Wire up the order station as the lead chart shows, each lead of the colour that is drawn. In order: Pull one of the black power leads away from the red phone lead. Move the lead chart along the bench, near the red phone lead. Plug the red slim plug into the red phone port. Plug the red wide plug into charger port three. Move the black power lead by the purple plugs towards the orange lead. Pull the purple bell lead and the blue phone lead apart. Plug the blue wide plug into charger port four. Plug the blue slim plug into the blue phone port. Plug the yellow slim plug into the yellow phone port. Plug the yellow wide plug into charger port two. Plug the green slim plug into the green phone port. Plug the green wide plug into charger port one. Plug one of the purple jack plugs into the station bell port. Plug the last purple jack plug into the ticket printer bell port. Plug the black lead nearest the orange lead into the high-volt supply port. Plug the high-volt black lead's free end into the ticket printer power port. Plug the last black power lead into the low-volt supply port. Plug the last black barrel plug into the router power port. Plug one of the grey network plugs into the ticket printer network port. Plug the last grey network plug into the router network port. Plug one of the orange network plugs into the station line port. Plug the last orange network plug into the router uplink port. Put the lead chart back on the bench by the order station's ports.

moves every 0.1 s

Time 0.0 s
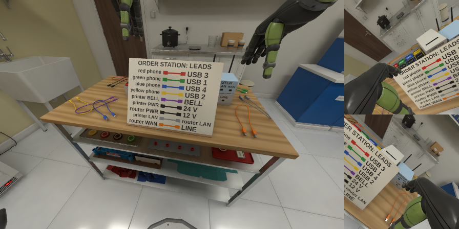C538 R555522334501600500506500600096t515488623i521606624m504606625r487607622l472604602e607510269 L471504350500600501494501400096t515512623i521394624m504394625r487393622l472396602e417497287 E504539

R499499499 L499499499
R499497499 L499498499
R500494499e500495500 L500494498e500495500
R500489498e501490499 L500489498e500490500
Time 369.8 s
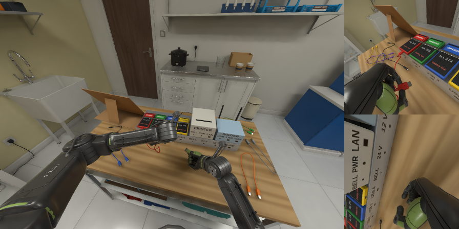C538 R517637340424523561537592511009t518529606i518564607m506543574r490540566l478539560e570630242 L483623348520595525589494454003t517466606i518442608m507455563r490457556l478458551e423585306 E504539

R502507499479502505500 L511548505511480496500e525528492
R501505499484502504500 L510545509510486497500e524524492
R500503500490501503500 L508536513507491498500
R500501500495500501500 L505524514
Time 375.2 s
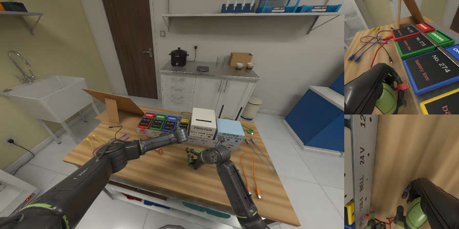C538 R517640341424534556531594485009t518529606i518564607m506543574r490540566l478539560e567629251 L490647370515589542598491484002t514465606i518441608m507455563r490457556l478458551e444593306 E504539

L500498507500499499500
L501497507
L501497506500499500500
L502497505501498500500
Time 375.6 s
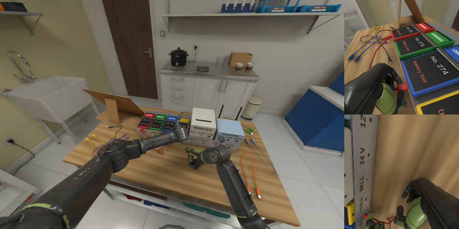C538 R517640341424534556531594485009t518529606i518564607m506543574r490540566l478539560e567629251 L490647371515589542598490486002t514465606i518441608m507455563r490457556l478458551e445592306 E504539

L502498505501499499500
hold
hold
L500498505
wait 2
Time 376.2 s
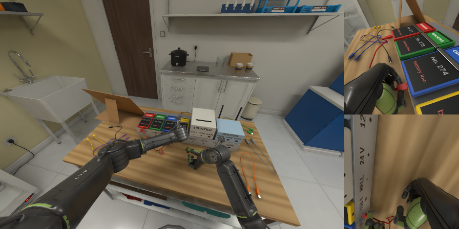C538 R517640341424534556531594485009t518529606i518564607m506543574r490540566l478539560e567629251 L491647371515589543599489487002t514465606i518441608m507455563r490457556l478458551e446592306 E504539

L500498503
L500498501
L500498500
L500498499
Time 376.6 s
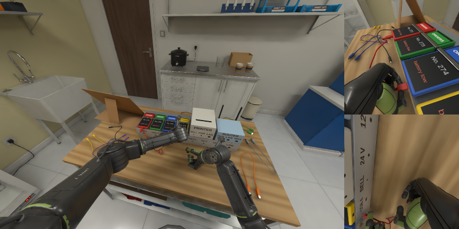C538 R517640341424534556531594485009t518529606i518564607m506543574r490540566l478539560e567629251 L490647370515589543599489487002t514466606i518442608m507455563r490457556l478458551e445593306 E504539

L500498498
L500498498
Lt505479488i505522486
L500498500t505480488i505521486
Lt504486493i503515491m500501503r500501502l500501501
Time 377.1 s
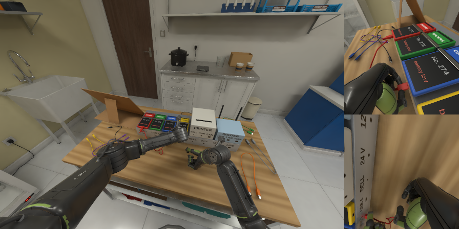C538 R517640340424534556531594485009t518529606i518564607m506543574r490540566l478539560e567629250 L490647370516589543599489487002t515466606i518442608m507455563r490457556l478458551e445593305 E504539

Lt503497498i501502497m500502507r500502506l501502505
Lt502506500i499493499m500501507l501501506
Lt502508501i498491499m500500506l501502507
Lt501508501i498492499m500500506r499500503
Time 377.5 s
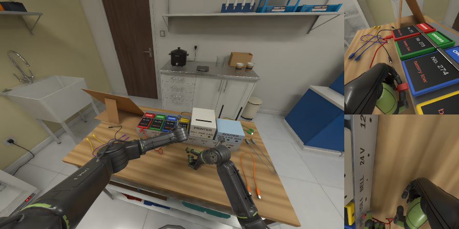C538 R517640340424534556531594485009t518529606i518564607m506543574r490540566l478539560e567629250 L490647370516589543599489487009t517471606i518436607m507456570r490459562l479460557e445593306 E504539

Lt500504500i499496500r499500504
Lt500501500i500500501r500500505l500500501
L499498498t500499500i500501501r500501505
L498492495i500501500r500501504
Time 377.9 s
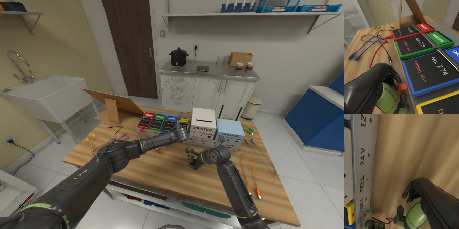C538 R517640340424534556531594485009t518529606i518564607m506543574r490540566l478539560e567629250 L490647370516589543598489486015t517474607i517432608m507457575r490460567l478461560e444593305 E504539

L497485491
L495482486r500500499
L495483482
L495486483r500500498e490497501
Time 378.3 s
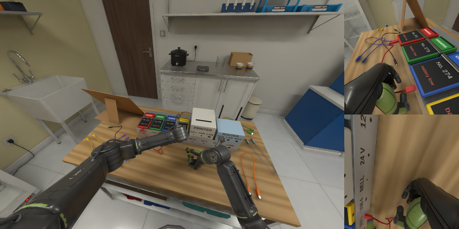C538 R517640340424534556531594485009t518529606i518564607m506543574r490540566l478539560e567629250 L489640365516589543598489486013t517473607i517433608m507457575r490460568l478461560e439592306 E504539

L497489487r500500498
L498493493
hold
hold
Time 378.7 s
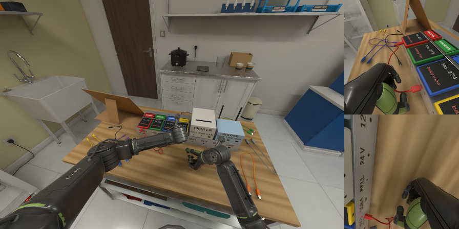C538 R517641340424534556531594485009t518529606i518564607m506543574r490540566l478539560e567629250 L488638361516589543598489486013t517473607i517433608m507457575r490460566l478461560e437592306 E504539

R504491492 L498490494
R509484485 L497480489
R514479481 L495474487
R516477481501498498500 L492472487499501500500t500499500e486481508
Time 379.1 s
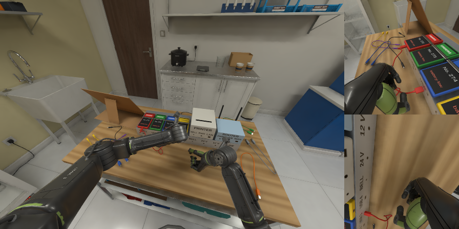C538 R521635335424534556531594485009t518529606i518564607m506543574r490540566l478539560e570629248 L487631358516589543598489486013t517473607i517433608m507457575r490460566l478461560e435590306 E504539

R521472482504495495500 L484472489498504498500t501496499i501504499m500500499r500500499l500500499e474475508
R527468483507492492500 L474474493497507496500t500497500i500503500r500499500l501500500e462480501
R534466483509489489500 L462477497495510494500t501495498i501505498m500500499r500499499l501500499
R538468482511487486500 L453481500494513494500t500501500i500500501m499500500r500500501l500500501
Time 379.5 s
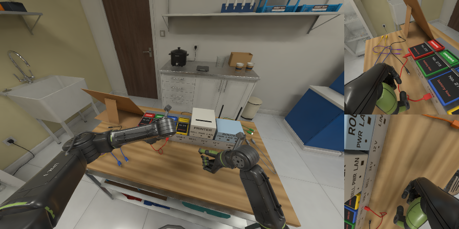C538 R533622328423538551543590497009t518529606i518564607m506543574r490540566l478539560e581626247 L477620354524590537596483477008t518470606i518436607m507457574r490460566l479461559e418582306 E504539

R541476482512485483500 L448486498494514494500t500497499i501504499m500500499r500500499l500500499
R542487481512483481500 L448490493496514495500t500502501i500499501m500500501r500500501l500500501e440485469
R542493482511482481500 L448494489498514497500e443484463
R541495482510482480500 L449497486499514499500t500502501
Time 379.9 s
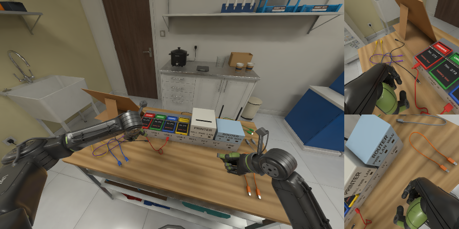C538 R551616320423551539562574525009t518529606i518564607m506543574r490540566l478539560e600617238 L455616352537589525588475459008t518470606i518437607m506457574r490460566l479461560e392576293 E504539

R539495483509483479500 L451499482499514500500
R537494484509483479500 L453499479500514500500r500500499
R535492484508482479500 L454499475502515502500
R534490484506482479500 L456499471503516503500
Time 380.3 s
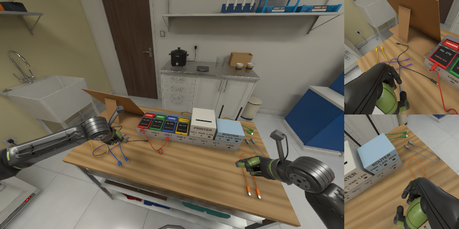C538 R568615313433569527571548552009t518529606i518564607m506543574r490540566l478539560e614605225 L434616343541590517577477440009t518471607i518436608m506457574r490460566l479461560e374568271 E504539

R533487485505483478500 L460498468503517505500
R532486485505483478500 L463497465504517506500
R531486485504482478500 L468492461505519508500
R530487486503482479500 L475485460504520509500
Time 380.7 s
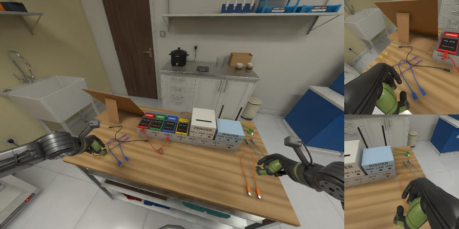C538 R583610306453587518565520573009t518529606i518564607m506543574r490540566l478539560e620595216 L418615328536593512560488421009t518471607i518436608m506457574r490460566l479461560e365553245 E504539

R527488487503483480500 L482480463504518510500
R524491489502486482500 L488479468503515509500e505472454
R518493492501489486500 L493482476502512507500
R512495495500492491500 L495487484501508504500
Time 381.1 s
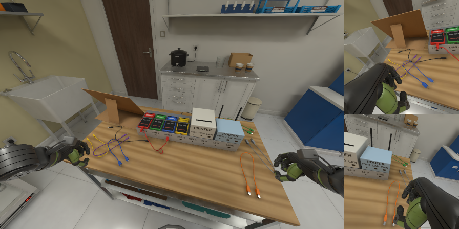C538 R594606302474596513550502586009t518529606i518564607m506543574r490540566l478539560e619592210 L411606314525596510540499409009t518471607i518436608m506457574r490460566l479461560e367540225 E504539

R506497498500496495500 L497494493500504502500
L499498499
R500500501
hold
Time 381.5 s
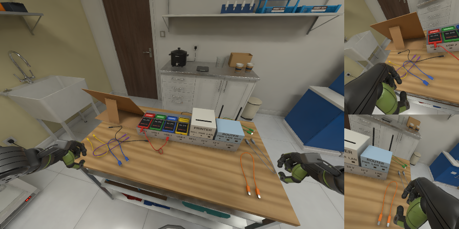C538 R595605301478597512547500588009t518529606i518564607m506543574r490540566l478539560e619592208 L411605312524597509537500407009t518471607i518436608m506457574r490460566l479461560e368538222 E504539

R500500500
hold
L500500501
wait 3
B500502500
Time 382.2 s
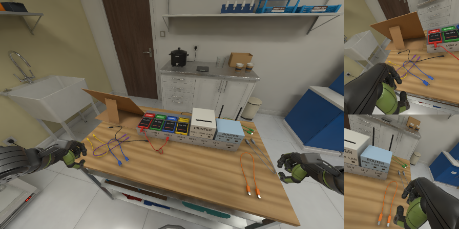C538 R595605301478597512547500588009t518529606i518564607m506543574r490540566l478539560e619592208 L411605312524597509537500407009t518471607i518436608m506457574r490460566l479461560e368538222 E504539

B501507498
B501515497
L498501501 B502523495
B503531494
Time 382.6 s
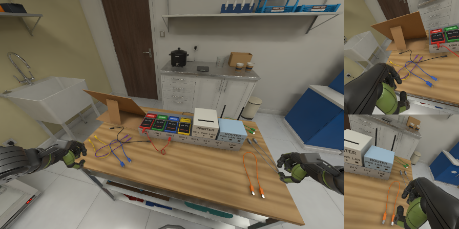C538 R595605301477597512547500588009t518529606i518564607m506543574r490540566l478539560e619592209 L410605312524597509537500407009t518471607i518436608m506457574r490460566l479461560e368538222 E504539

B503538492
B504545491
B505550489
B505554489
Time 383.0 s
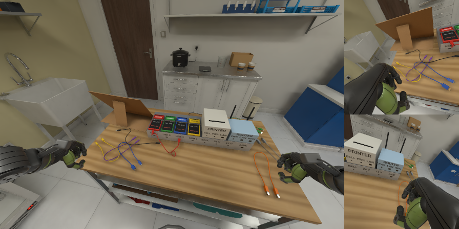C538 R595605301478597512547500588009t518529606i518564607m506543574r490540566l478539560e622592209 L410605312524597509537500407009t518471607i518436608m506457574r490460566l479461560e370538221 E504539

B505558488
B506561487
B506563486
B506564487
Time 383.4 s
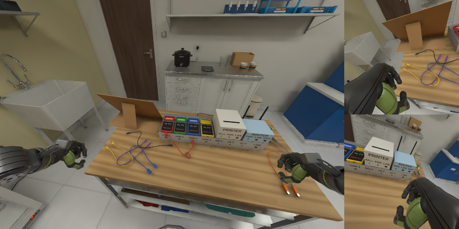C538 R595605301478597512547500588009t518529606i518564607m506543574r490540566l478539560e622592209 L411605312524597509537500407009t518471607i518436608m506457574r490460566l479461560e371538221 E504539

B506564487
B506563487
B506560487
B505557488
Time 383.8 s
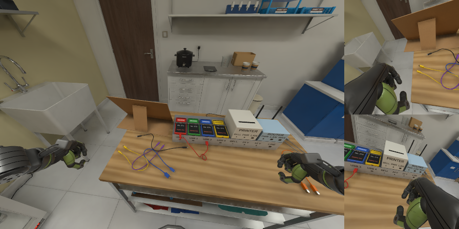C538 R596605301478597512547500588009t518529606i518564607m506543574r490540566l478539560e623592209 L411605312524597509537500407009t518471607i518436608m506457574r490460566l479461560e371538221 E504539

B505553489
B504549490
B504543491
B503536492
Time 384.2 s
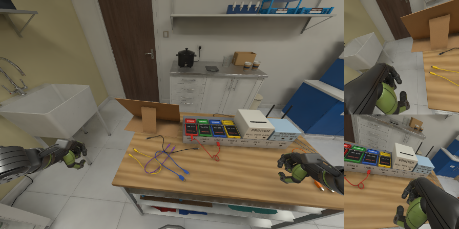C538 R596605301478597512547500588009t518529606i518564607m506543574r490540566l478539560e622592208 L411605312524597509537500407009t518471607i518436608m506457574r490460566l479461560e371538221 E504539

B503529494
B502521496
B501513497
B500506499
